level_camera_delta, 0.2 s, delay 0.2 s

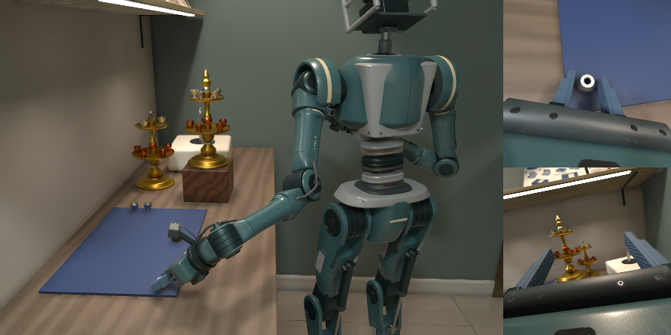R 232 271 1528, -91 -38 17, 18 -1 98, 110. L -206 552 845, -73 63 26, 33 0 94, 36. Base. Camera 577, 0 31 95, 100 0 0

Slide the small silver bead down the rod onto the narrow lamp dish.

R500500500 L500500500500500500483 B500500500
